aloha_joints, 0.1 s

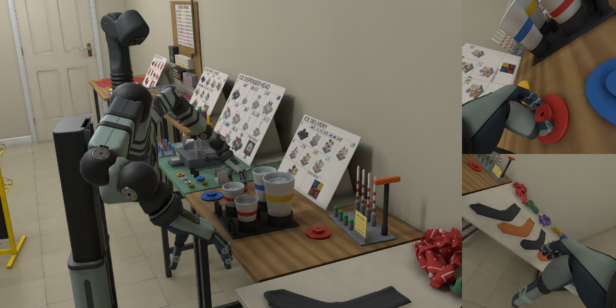R joints 170 40 -100 77 -78 -35 -33, 214 -642 325, 0 0 -100, 100 0 0, 81, tips 13 -10 103, 18 89 104, 3 90 105, -11 90 102. L joints 121 68 -1 79 -10 -33 -98, 430 490 22, 0 0 -100, -76 65 0, 30, tips 13 -19 104, 18 -61 105, 3 -62 105, -10 -56 102. Torso joints 752. Base. Camera 186 -1502 813, 11 95 -31, 99 -13 -5
[2.118, 1.178, -0.017, 1.372, -0.177, -0.572, -1.705, 0.37, 0.013, -0.019, 0.104, 0.018, -0.061, 0.105, 0.003, -0.062, 0.105, -0.010, -0.056, 0.102, 2.966, 0.692, -1.752, 1.341, -1.363, -0.617, -0.582, 1.00, 0.013, -0.010, 0.103, 0.018, 0.089, 0.104, 0.003, 0.090, 0.105, -0.011, 0.090, 0.102, 0.752, 0.000, 0.000, 0.000]

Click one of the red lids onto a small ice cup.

[2.216, 1.167, -0.088, 1.426, -0.154, -0.572, -1.724, 0.18, 0.015, -0.047, 0.095, 0.017, -0.042, 0.100, 0.004, -0.051, 0.102, -0.010, -0.056, 0.102, 2.967, 0.694, -1.752, 1.339, -1.363, -0.618, -0.582, 1.00, 0.013, -0.010, 0.103, 0.018, 0.089, 0.104, 0.003, 0.090, 0.105, -0.011, 0.090, 0.102, 0.752, 0.000, 0.000, 0.000]
